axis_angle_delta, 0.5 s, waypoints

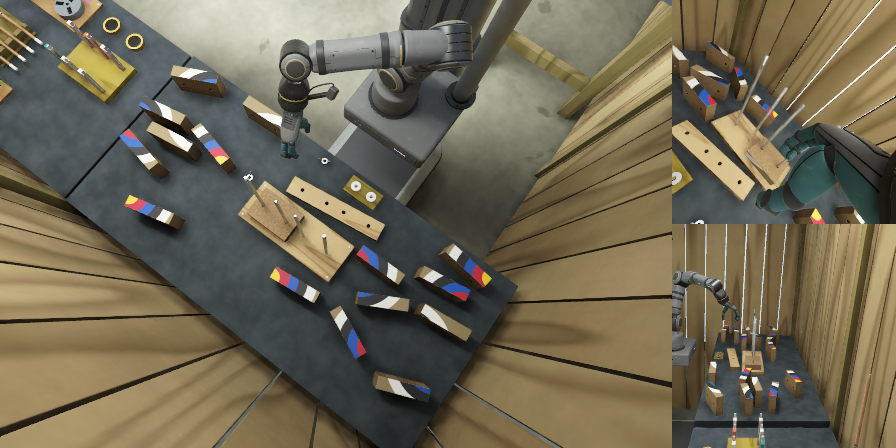R 396 -67 304, -13 13 -98, 98 17 -11, 54, tips 13 6 105, 18 73 106, 3 73 105. Base. Camera 662 231 1296, -16 -11 -98, -60 80 0

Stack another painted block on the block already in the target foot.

position: 6.3 19.7 -8.4; rotation: 0.69 0.31 0.65 12.7; gripper: 5.4; thumb: 0.0 -0.1 0.0; index: 0.0 0.1 0.0; middle: 0.0 0.0 0.0
base: 0.0 0.0 0.0
